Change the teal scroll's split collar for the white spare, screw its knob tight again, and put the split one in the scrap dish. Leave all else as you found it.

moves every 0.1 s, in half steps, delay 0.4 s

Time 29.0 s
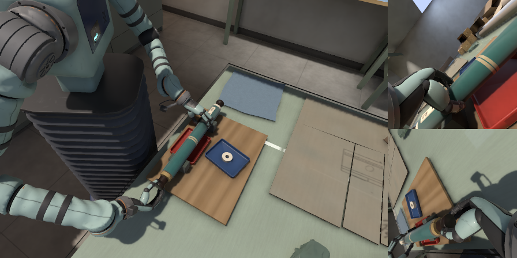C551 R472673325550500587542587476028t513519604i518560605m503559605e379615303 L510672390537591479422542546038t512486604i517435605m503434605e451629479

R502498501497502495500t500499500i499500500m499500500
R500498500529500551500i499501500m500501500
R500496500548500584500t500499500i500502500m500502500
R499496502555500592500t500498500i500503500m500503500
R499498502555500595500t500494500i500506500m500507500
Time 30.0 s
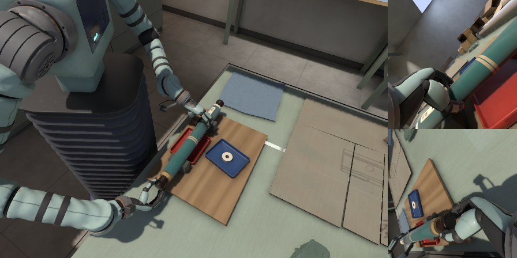C551 R472673325550499586530594484040t512514604i518566606m503565605e379613300 L510672390537591479422542546038t512486604i517435605m503434605e451629479

R504494498546498577500i500495500m500495500e571520500
R503496500530498549500t501499500i500494500m500495500e541526512
R502496504502498504500t501504500i500497500m500499500e497516510
R501498506470498451500t502516497i500491498m500496499e442504512
R500498503452500416500t503530491i499483495m500493497
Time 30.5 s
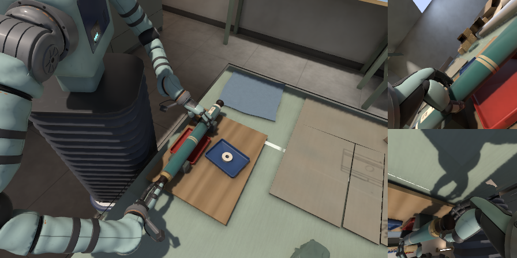C551 R472673325552500586447578532036t512515604i518564606m503563605e405603279 L510672390536591479422542546038t512486604i517435605m503434605e451629479

R499496502445500405500t503535486i499479492m500490496
R497496500443500404500t502532488i499481493m500492497
R497496500443500404500t501530489i500480493m501491497
R497498500443502404500t500526491i500482495m501492498
R497498500445502405500t499522493i500484496m501493498
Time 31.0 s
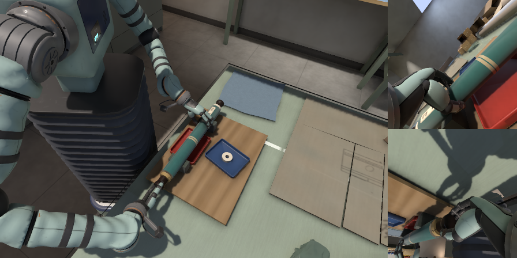C551 R472673325550500586472595517029t514518604i517559605m503559604e399606283 L510672390536591479422542546038t513486604i517435605m503434605e451630479

R498498499445502405500t499517495i499488497m501494499
R497498500445502405500t498512497i500491498m500496499e510558636
R497498500454502420500t499506499i500495499m500498499
R498500499470502448500t501500500i500499500m500499500
R498500499498502493500t501500500i500501500m500500499
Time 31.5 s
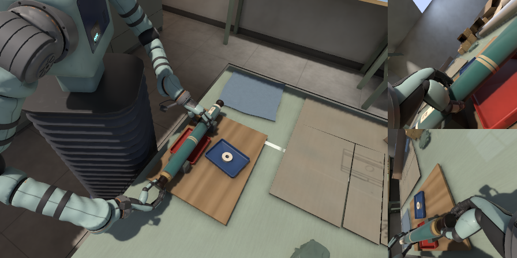C551 R472673325550500587557576468028t513519604i518560605m503559605e376618311 L510672390537591479422542546038t513486604i517435605m503434605e451630479

R500498500530500549500t500499500m500501500e468468434
R500496500549498583500t500499500i500502500m500502500
R499496502555500595500t500498500i500502500m500503500
R499498502555500595500t500493500i499506500m500507500
R500498500555500595500t500495500m500506500
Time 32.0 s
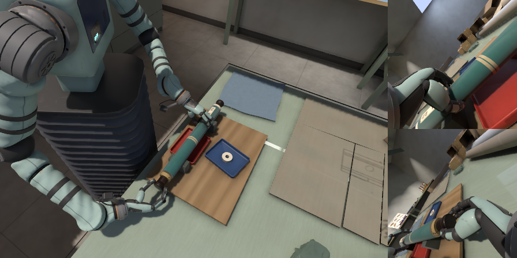C551 R472673325551500586579539454032t513517604i518562605m503561605e380627332 L510672390536591479422542546038t513486604i517435605m503434605e451629479

R500498500554500596500i500503500m500503500
R500498500554498596500i500499500
R502498501555498595500t500506500i500495500m500495500
R503496500555498595500e600498474
R503494500545498579500i500495500m500495500e571520500
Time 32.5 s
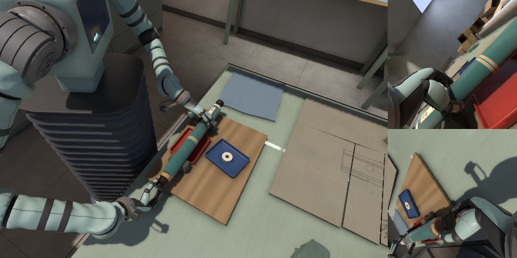C551 R472673325551499586513599494043t513512604i517568605m503567605e383608292 L510672390537591479422542546038t513486604i517435605m503434605e451630479

R502494501529498551500t500499500i500495500m500495500e540524511
R500496503513498526500t500500499i500499500m501500500
Rt501511498i500493499m500498500
Rt502524494i500486496m500495498
R499498502500500500500t501519496i500488497m500495499
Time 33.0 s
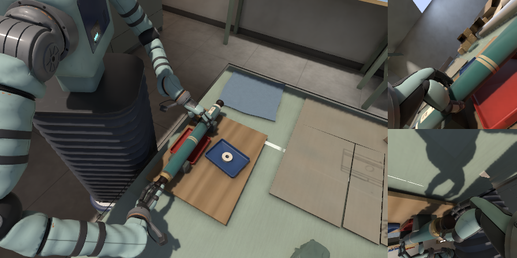C551 R472673324551500586439570537034t513516605i518563605m503562605e408604280 L510672390536591479422542546038t513486604i517435605m503434605e451629479

R499498502t501518496i499488497m500495499
R499498502489500478500t502521494i499486496m500495499e473502504
R499500502466500440500t502523493i499485495m500494498
R497498500450500415500i499485496
R497498500444500407500t503525493i499485496
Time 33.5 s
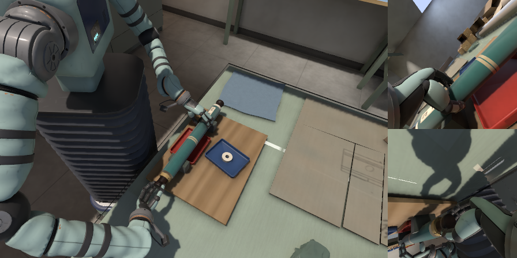C551 R472673325551500586434564539029t513518604i518560605m503559604e411605280 L510672390536591479422542546038t513486604i517435605m503434605e451629479

R497498500443500404500t502526492i499484496e392530572
R498498499443502404500t501524493i500485496
R498498499443502404500t500521494i500487497m501496499
R498498499445502405500t500518495i500488497m501497499
R497498500453502421500t500509498i500494498m500498499
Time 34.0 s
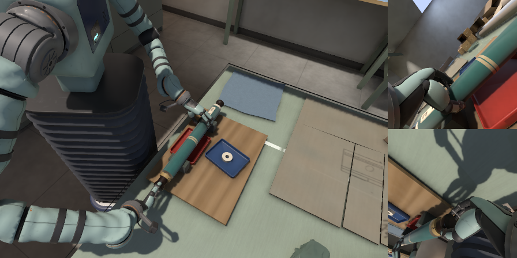C551 R472673325550500587490599506029t513518604i517560605m503558604e394606285 L510672390537591479422542546038t513486604i517435605m503434605e451629479

R497498500469502450500t501500500i499500500m500499500
R498498499498502496500t501499500i499500500m499500500
R500498500530502549500t500498500i499500500m500501500
R500498500549500583500t500498500i500501500e526444365
R500498500556500593500t500497500i500502500m500502500
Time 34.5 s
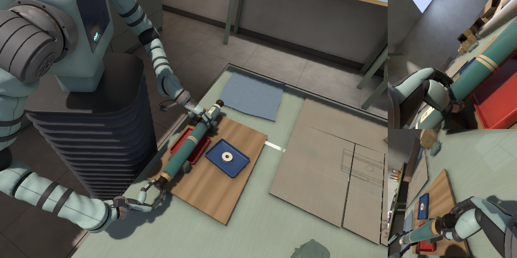C551 R471673324550500587563568463030t513519604i518562605m503560605e375621318 L510672390537591479422542546038t513486604i517435605m503434605e451629479

R500498500555500595500t500494500i500505500m500505500
R502498501554498596500t500496500i500503500
R500498500554498596500t499506500i501495500m501496500
R500496500554498596500t499506500i501495500m501495500
R501494498545498579500i500494500
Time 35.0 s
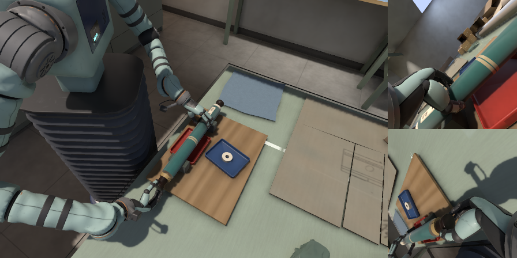C551 R471673324551499586514599494035t513515604i517564605m503562605e381612298 L510672390537591479422542546038t513486604i517435605m503434605e451629479

R503496500529498551500m500501500
R502498501502498504500t502516497i499491498m500498499
R500498503470500451500t504528492i499484495m500493498e444498509
R498498503451500417500t504532488i500480493m500491497
R498496503445500405500t504530489i500482494m500493498
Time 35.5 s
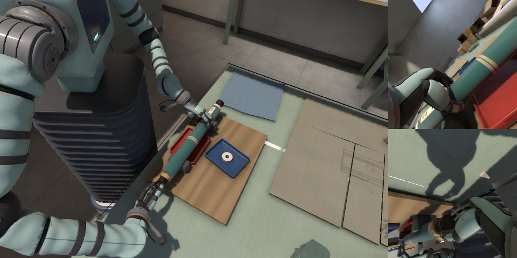C551 R471673324551500586439571536033t511516605i518561606m504560605e407605280 L510672390536591479422542546038t513486604i517435605m503434605e451629479

R500496503443500404500t503530490i500481494m500493498
R500498503443500404500t502526492i499483496m500494499e400548600
R500498503445502405500t501522493i499485496m500495499
R500496503445502405500t501517495i499488497m501497499
R500498503453502421500t500509499i499494499m500498500
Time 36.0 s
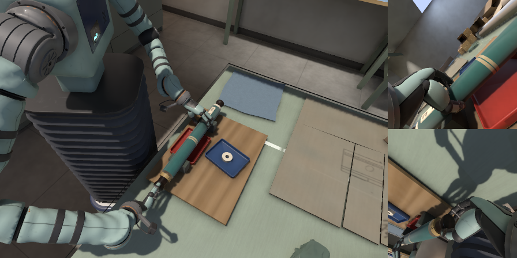C551 R471673324550499586490599506028t513519604i518560605m503558604e393606285 L510672390537591479422542546038t513486604i517435605m503434605e451629479

R500500503469502450500t501500500i500499500m500499500
R500498503497502495500t500499500i501500500m499500500
R500496503531500548500t500499500i500501500m500501500
R502496501551500581500t500498500i500502500m500502500e527442366
R502498501553500594500t500497500i500502500m500502500
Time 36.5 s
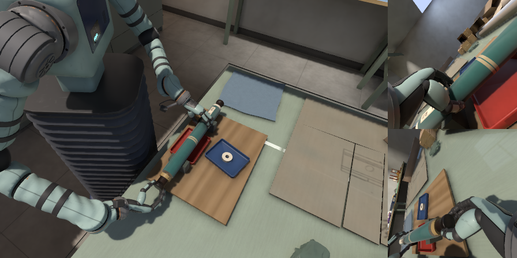C551 R471673324550500586563569463029t512518604i518561606m503559605e375620317 L510672390537591479422542546038t513486604i517435605m503434605e451630479

R500498500554500596500t500494500i500506500m500507500
R500498500555500595500t500495500i499505500
R502498501555498595500t500502500i499498499m501500500
R502496501553498594500t501514498i499489498m501493499
R503496500543498578500t500504500i500498500m501498500
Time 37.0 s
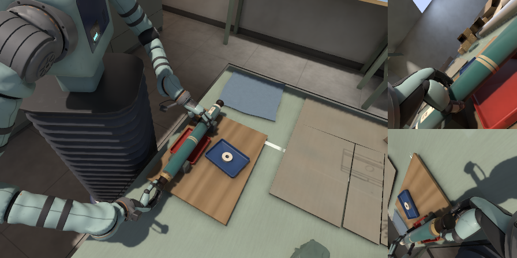C551 R471673324551499586513599494035t512515605i519564606m503561605e381611297 L510672390537591479422542546038t512486604i517435605m503434605e451629479

R503496500529498551500t501500500i500496500m500495500e552512498
R502496501503500502500t502512498i500495500m500498500e494518513
R502498504471500449500t504527492i499484496m500492498e435512520
R499498504452500416500t505539484i499477492m500489496
R498496503445500405500t504536485i499479492m500491496
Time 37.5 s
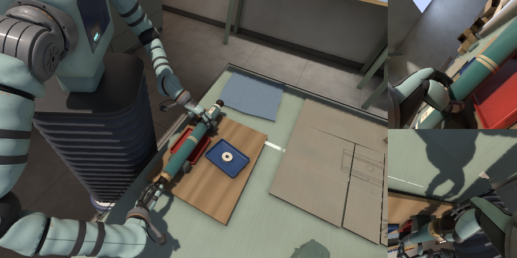C551 R471673324551501586439571535034t511515604i518562605m504562605e408604280 L510672390536591479422542546038t513486604i517435605m503434605e451629479

R499496504445500405500t503534487m500491497
R499498504445500405500t501530489i500482494m500493498e404548608
R499498504443502404500t500525492i500484496m501494499
R500498503445502402500t500519495i500488497m501496499
R500498503445502405500t500514497i499491498m501497499
